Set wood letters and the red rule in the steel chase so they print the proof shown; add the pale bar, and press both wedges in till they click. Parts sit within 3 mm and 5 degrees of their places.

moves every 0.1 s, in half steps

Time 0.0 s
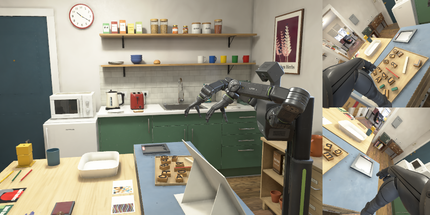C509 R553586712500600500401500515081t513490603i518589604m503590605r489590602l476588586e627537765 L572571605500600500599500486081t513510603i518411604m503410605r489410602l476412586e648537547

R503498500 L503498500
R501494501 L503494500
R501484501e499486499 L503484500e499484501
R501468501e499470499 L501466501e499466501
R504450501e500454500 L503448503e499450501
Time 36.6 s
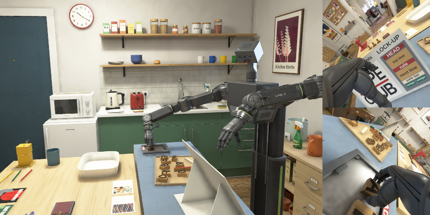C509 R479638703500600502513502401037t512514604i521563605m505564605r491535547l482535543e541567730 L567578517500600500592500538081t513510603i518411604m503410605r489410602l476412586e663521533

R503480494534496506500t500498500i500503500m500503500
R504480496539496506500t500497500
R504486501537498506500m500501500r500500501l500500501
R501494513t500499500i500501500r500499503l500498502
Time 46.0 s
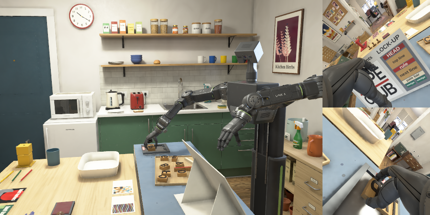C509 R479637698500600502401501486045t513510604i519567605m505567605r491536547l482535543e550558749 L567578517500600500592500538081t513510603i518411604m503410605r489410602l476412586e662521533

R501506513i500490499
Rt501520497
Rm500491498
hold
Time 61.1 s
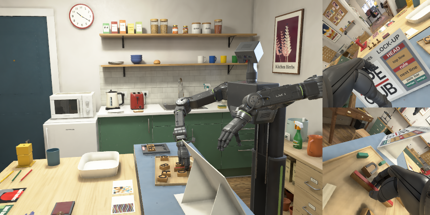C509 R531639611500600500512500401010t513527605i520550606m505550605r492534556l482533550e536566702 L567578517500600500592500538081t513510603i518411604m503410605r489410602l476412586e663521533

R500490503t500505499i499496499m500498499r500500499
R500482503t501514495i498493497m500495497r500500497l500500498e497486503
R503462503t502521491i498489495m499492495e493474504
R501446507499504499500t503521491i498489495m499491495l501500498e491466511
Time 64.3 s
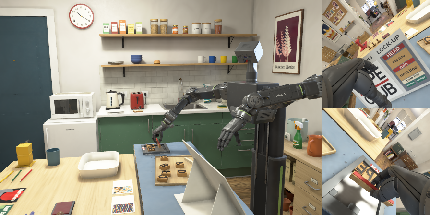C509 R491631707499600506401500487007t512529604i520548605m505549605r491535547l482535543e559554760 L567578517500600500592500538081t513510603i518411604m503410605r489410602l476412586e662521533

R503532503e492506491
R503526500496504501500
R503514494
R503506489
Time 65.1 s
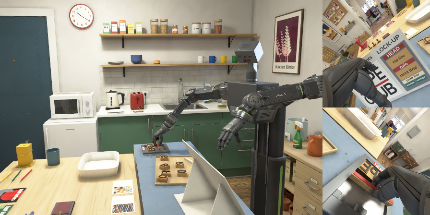C509 R491635706499600502401499489006t513529604i520548605m506549605r491536547l482535543e558555759 L567578517500600500592500538081t513510603i518411604m503410605r489410602l476412586e662521533

R503512506492500500500
R503516506493500498500
R501512504
R500508503497500500500
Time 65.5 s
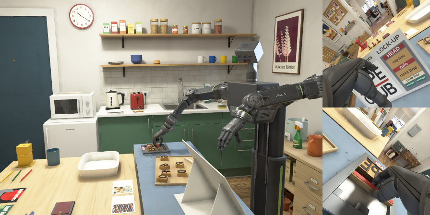C509 R491638706500600498401500489006t513529604i520548606m506549605r491536547l482535542e558556759 L567578517500600500592500538081t513510603i518411604m503410605r489410602l476412586e662521533

hold
R501500501
hold
R501500501
Rt502511497i498494498m499495498
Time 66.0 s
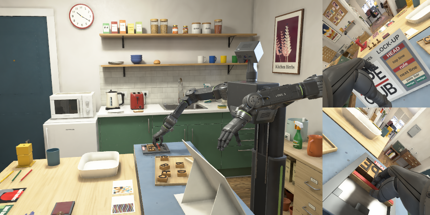C509 R491638706499600498401499489007t513529604i520548606m506549605r491536547l482535542e558556759 L567578517500600500592500538081t513510603i518411604m503410605r489410602l476412586e662521533

R504500501t500501500i500499500m500499500
Rt500499500i500501500m500501500
Rt500499500i500502500m500502500
R506496503500498506500t500499499i500502499m500503499
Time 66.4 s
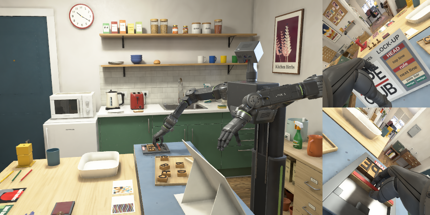C509 R491638707499600498401499489011t513526605i520550606m506550605r491536547l482535542e558556759 L567578517500600500592500538081t513510603i518411604m503410605r489410602l476412586e662521533

R508492503502496517500t500498500i500503500m500503500
R513488502502494528500t500492500i500509500m500508500r500500501l500499503
R516486502499496537500t500487500i500514500m500513500r500499505l500499502
R511488500495498538500t500484500i500517500m499516500r500499504l501498505
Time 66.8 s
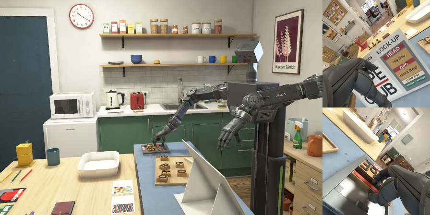C509 R492636707484599498402484487031t513517604i520561606m506561605r492535549l481534545e561556762 L567578517500600500592500538081t513510603i518411604m503410605r489410602l476412586e662521533

R503496500494498537500m499513500r500499506l500499502
R492502497495498530500l501498503
R480504497r500499504l501499502
R472504494r500500502l501499502
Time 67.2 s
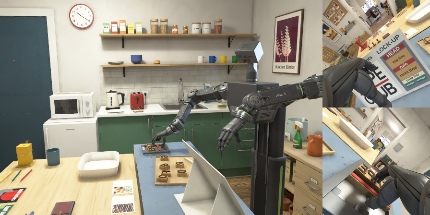C509 R490636706470595496406469486050t513508604i520570606m505571605r492534555l482532548e562558762 L567578517500600500592500538081t513510603i518411604m503410605r489410602l476412586e662521533

R465502495
R465500495l500500501
R460498496
R462498495
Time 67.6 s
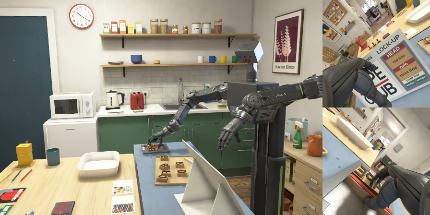C509 R484637705469595496406469486050t513508604i520570606m505571605r492534555l482532549e560560760 L567578517500600500592500538081t513510603i518411604m503410605r489410602l476412586e662521533

R459498495
R465498495
R475498497
R484498498
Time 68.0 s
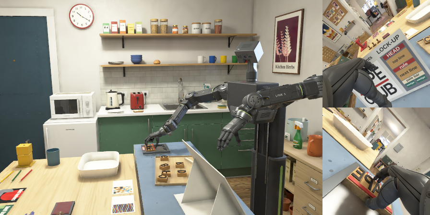C509 R478637705470595496406469486050t513508604i520570606m505571605r492534555l482532549e557561757 L567578517500600500592500538081t513510603i518411604m503410605r489410602l476412586e662521533

hold
hold
hold
R507490502500502494500
R514478503502502487500t500501500
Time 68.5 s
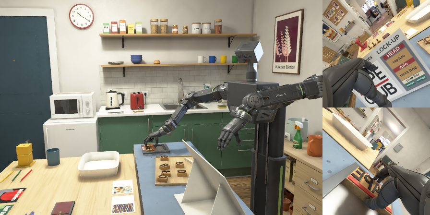C509 R478636705470595496406470487050t513507604i520570606m505571605r492534555l482532549e557561756 L567578517500600500592500538081t513510603i518411604m503410605r489410602l476412586e662521533

R513462504503500477500e497462508
R508446503505500470500e490450504
R506430500503498475500e496454507
R503422500e501458510
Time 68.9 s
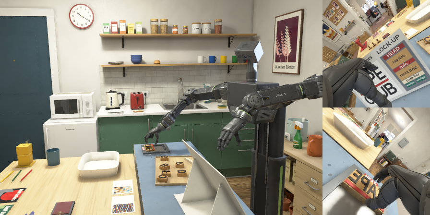C509 R479629705483598498402482487050t513508604i520570606m505571605r492534555l482532549e556555758 L567578517500600500592500538081t513510603i518411604m503410605r489410602l476412586e662521533

R504440499500498492500e508476511
Re501486504
hold
R501496501
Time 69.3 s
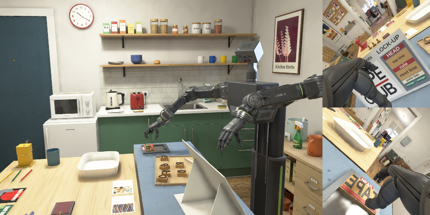C509 R480622705486599498402486486050t513508604i520570606m505571605r492534555l482532549e557551759 L567578517500600500592500538081t513510603i518411604m503410605r489410602l476412586e662521533

hold
hold
hold
B500503500
B502511500
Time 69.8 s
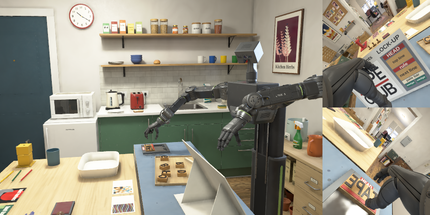C509 R480622705486599498402486486050t513508604i520570606m505571605r492534555l482532549e557551759 L567578517500600500592500538081t513510603i518411604m503410605r489410602l476412586e663521533

B504524501
B506536501
B507547502
B509555502
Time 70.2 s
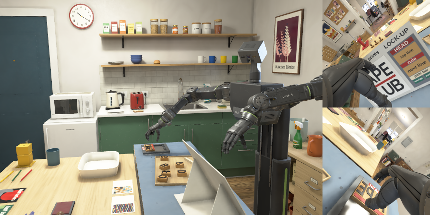C509 R483622691486599498402486485050t513508604i520570606m505571605r492534555l482532549e560551745 L570578503500600500592500539081t513510603i518411604m503410605r489410602l476412586e666522520

B510560502
B510561501
B509560502
B509556502
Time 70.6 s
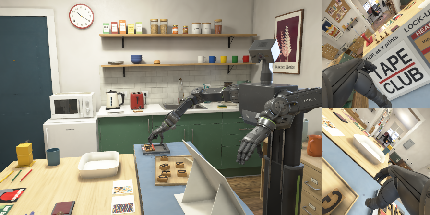C509 R489621665486599498402486485050t513508604i520570606m505571605r492534555l482532549e566551720 L577578477500600500592500539081t513510603i518411604m503410605r489410602l476412586e673521495

B508550502
B506540501
B504529501
B502516500
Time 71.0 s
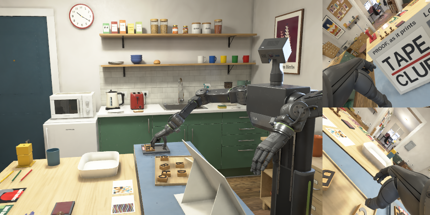C509 R493621646486599498402486484050t513508604i520570606m505571605r492534555l482532549e570551703 L582578459500600501592500540081t513510603i518411604m503410605r489410602l476412586e678521478

hold
hold
hold
hold
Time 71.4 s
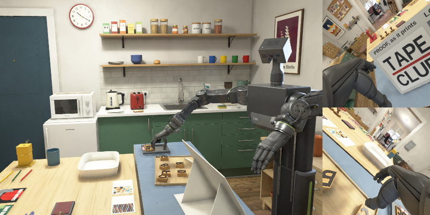C509 R493622647486599498402486485050t513508604i520570606m505571605r492534555l482532549e570551702 L582577460500600500592500539081t513510603i518411604m503410605r489410602l476412586e678521477

hold
hold
hold
hold
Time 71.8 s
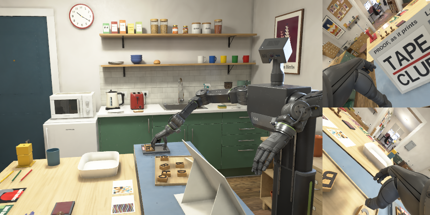C509 R493621646486599498402486485050t513508604i520570606m505571605r492534555l482532549e570551702 L582578459500600500592500539081t513510603i518411604m503410605r489410602l476412586e678521477

hold
R503498472501486499500t500502500
R505496439500468497500t500508500i499497500m500497500r500500499l500501500
R508494395500448494500t500502500i500498500m500498500r500499500
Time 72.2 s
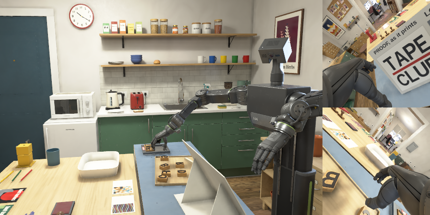C509 R494621643487599497403487478047t513510604i520570606m505570605r492534555l482532549e569551700 L582578459500600500592500539081t513510603i518411604m503410605r489410602l476412586e678521477

R508494370502434493500t500505500i500497500m500497500r500499500
R510498352503424492500t500498500i500499500r500500501l500500501
R510504349504420493500e431490408
R510512346506420494500
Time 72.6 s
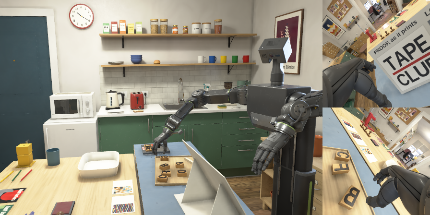C509 R495622620494600496418492443043t513512604i520567606m505568605r492534556l482533550e560551690 L582578459500600500592500539081t513510603i518411604m503410605r489410602l476412586e678521477

R510518346506420494500
R509526345507420496500
R510532346507422496500
R511534362506430497500
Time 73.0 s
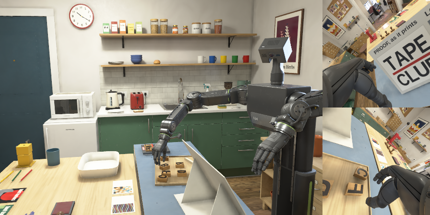C509 R496626596499600499451498413044t513511604i520567606m505568605r492534556l482533550e550554670 L582578459500600500592500539081t513510603i518411604m503410605r489410602l476412586e678521477

R512530386503442497500
R511520428501462499500
R509510463
hold
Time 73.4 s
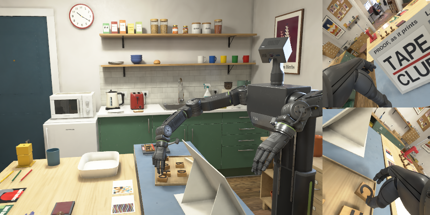C509 R498630580501600501475501403044t513511604i520567606m505568605r492534556l482533550e548561655 L582578459500600500592500539081t513510603i518411604m503410605r489410602l476412586e678521477

R503500500499498501500
hold
hold
hold
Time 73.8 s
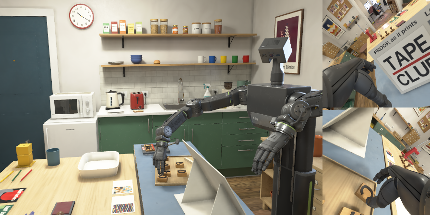C509 R498630580500600500476500403044t513511604i520567606m505568605r492534556l482533550e549561655 L582578459500600500592500539081t513510603i518411604m503410605r489410602l476412586e678521477

R501518504
R503538506
R503550506
R501546504
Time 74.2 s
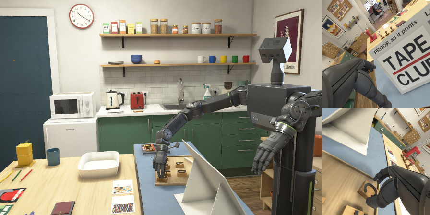C509 R498636580500600500476500403044t513511604i520567606m505568605r492534556l482533550e549564654 L582578459500600500592500539081t513510603i518411604m503410605r489410602l476412586e678521477

R501530504
hold
R503506503
hold
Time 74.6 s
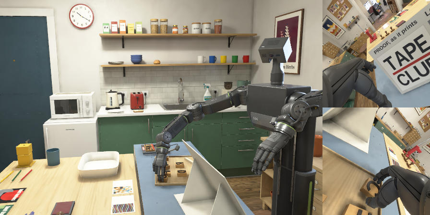C509 R498639581500600500476500403044t513511604i520567606m505568605r492534556l482533550e550567652 L582578459500600500592500539081t513510603i518411604m503410605r489410602l476412586e678521477

hold
hold
Rt500505500i500495500m500495500
R501500501m500490500
Ri500495500m500495500
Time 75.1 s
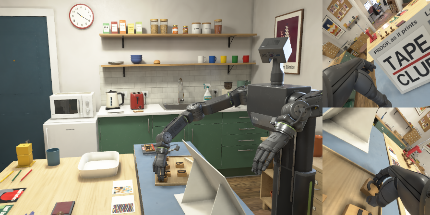C509 R498639581500600500476500403035t513515604i520563606m505561605r492534556l482533550e550567652 L582578459500600500592500539081t513510603i518411604m503410605r489410602l476412586e678521477

Rt500504500i500494500m500495500
R503498503t500504500
R503496503t500501500i500499500m500499500
R503490503t501509499i500496499m500496499r500500498l501500499
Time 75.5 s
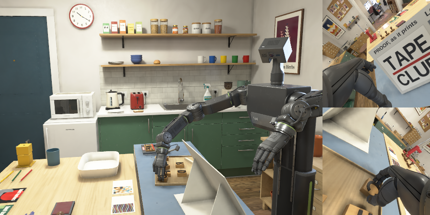C509 R498639581500600500476500403032t513515605i520560606m505560605r492534556l482533550e550567652 L582578459500600500592500539081t513510603i518411604m503410605r489410602l476412586e678521477

R503480503t501518496i499492498m500493497l501500498
R503462503t502523494i499489497m500490496r500500497e490476507
R501446507500502500500t502521494l501500498e490462518
R498442532500518500500t502523493i499487496m499488496r500500498l500500498
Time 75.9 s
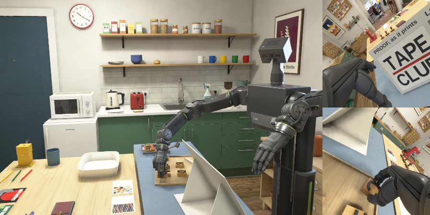C509 R498633581500600500475500403029t513518604i520559605m506559605r492534553l483533548e549564654 L582578459500600500592500539081t513510603i518411604m503410605r489410602l476412586e678521477

R497448566500538500500i498487497r500500498l500500498
R496460609500560500500r500500498l500500498
R496470640499578499500
R495478657499588499500r500500498l500500498
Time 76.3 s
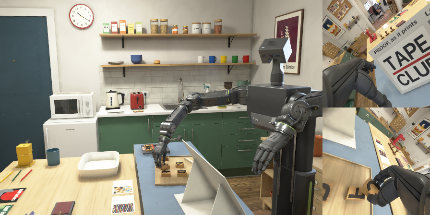C509 R496627598499600501445500417029t513518604i519559606m505559605r492533551l482533546e550553669 L582578459500600500592500539081t513510603i518411604m503410605r489410602l476412586e678522477

R495482663497594497500
R494486661499596499500
R491488664499596499500r500501498l500501499e553490593
R491490664500598500500e552494580
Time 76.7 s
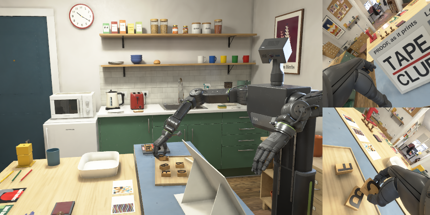C509 R495625624500600499410500456029t513518604i519559606m505559605r492534549l482534544e558549687 L582578459500600500592500539081t513510603i518411604m503410605r489410602l476412586e678521477

R490492665500598500500
R490496665501598501500
R491500667503596500500
R491504667503596500500r500501499l500501499
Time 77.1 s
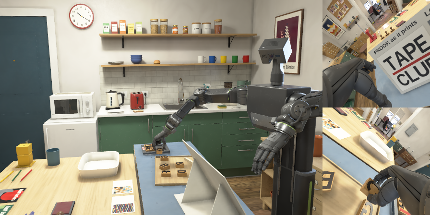C509 R493624650500600499400500508029t513518604i519559606m505559605r492534548l482534544e565549697 L582578459500600500592500539081t513510603i518411604m503410605r489410602l476412586e678522477

R491506667501598499500
R491510667501598499500e512498513
R491512667501598499500
R492514668503598500500
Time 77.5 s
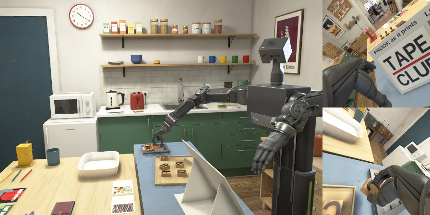C509 R491626677500600499419501558029t513518604i519559606m505559605r492535547l482535543e569549701 L582578459500600500592500539081t513510603i518411604m503410605r489410602l476412586e678521477

R491516667503598500500
R492518665503598500500
R492518663501594499500
R494518644501584499500t501522494m500489497r499501500
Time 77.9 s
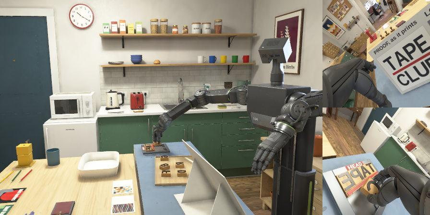C509 R490629704500600499460501591029t513518604i519559606m505559605r492535547l482535543e567551699 L582578459500600500592500539081t513510603i518411604m503410605r489410602l476412586e678521477

R496516620501570499500
R498510576501546499500
hold
R503500511t501520494i499489497m500490496
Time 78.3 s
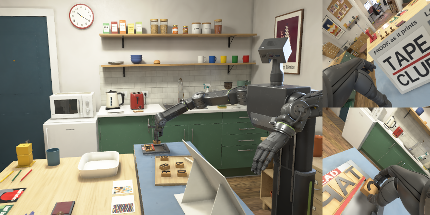C509 R489631716500600499484501599029t512518604i519559606m505559605r491536547l482535543e563555693 L582578459500600500592500539081t513510603i518411604m503410605r489410602l476412586e678521477

R504498501501504501500t501519495m500491497
Rt501518495i500490497
R503500500t501521494i499489497
Rt501523494m500490496
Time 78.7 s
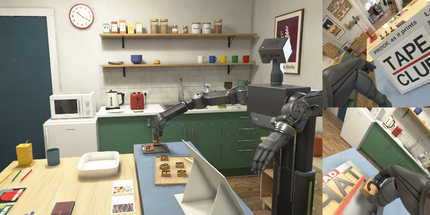C509 R489631716500600500485500599029t512517604i520558605m505559605r491536547l482535543e563556693 L582578459500600500592500539081t513510603i518411604m503410605r489410602l476412586e678521477

R504500499m500489496
R509500497i499489497
R510510499t502523493
R508530500
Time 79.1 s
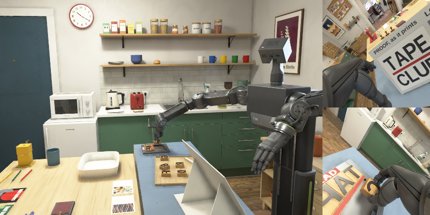C509 R490632716500600500485500599029t512517604i520558605m505559605r491536547l482535543e563556693 L582578459500600500592500539081t513510603i518411604m503410605r489410602l476412586e678521477

R506542500
R501540499
R496528499
R492514497
